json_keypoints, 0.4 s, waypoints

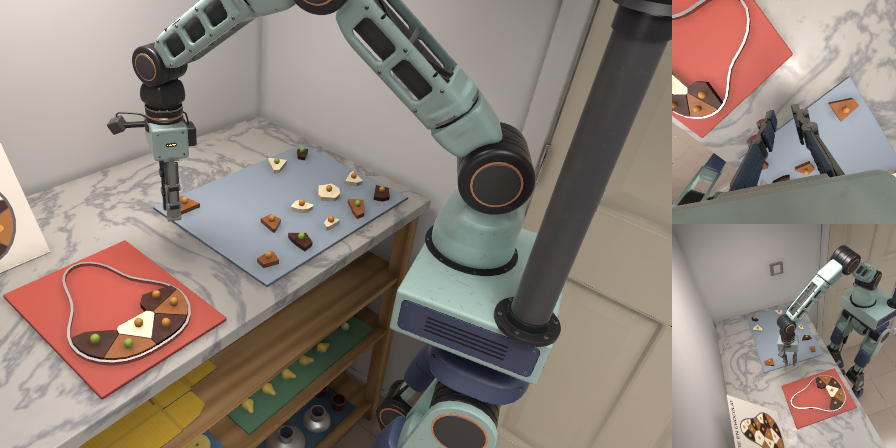R 589 51 102, 0 0 -100, 76 -65 0, 29. Base. Camera -31 780 719, 29 -77 -56, -90 -42 10
{"arm": {"points": [589.1, 50.9, 221.9, 570.4, 67.3, 102.0, 607.5, 35.4, 101.8]}, "base": [0.0, 0.0, 0.000]}

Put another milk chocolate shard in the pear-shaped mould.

{"arm": {"points": [650.9, -66.4, 194.7, 632.5, -49.9, 74.6, 670.8, -82.3, 74.8]}}
